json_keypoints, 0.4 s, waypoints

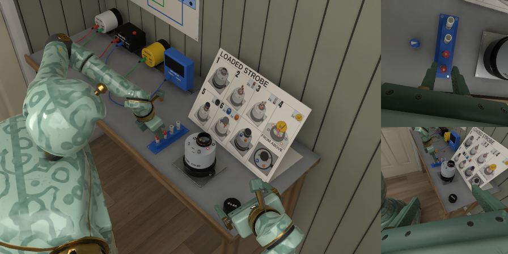R 459 -114 326, 4 85 -53, 96 12 26, 110. L 397 387 71, 31 10 -95, 32 -95 0, 30. Base. Camera 127 -622 1186, 25 64 -72, 94 -35 1
{"right": {"points": [454.3, -215.6, 388.8, 396.9, -121.2, 308.6, 521.5, -106.2, 342.6]}, "left": {"points": [360.3, 375.1, 185.0, 405.0, 363.5, 71.5, 388.9, 410.9, 71.3]}, "base": [0.0, 0.0, 0.000]}

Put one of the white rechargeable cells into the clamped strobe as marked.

{"right": {"points": [454.0, -215.5, 388.9, 396.7, -121.2, 308.7, 521.2, -106.1, 342.8]}, "left": {"points": [359.7, 375.3, 172.7, 404.5, 363.6, 59.2, 388.5, 411.0, 59.1]}, "base": [0.0, 0.1, 0.000]}
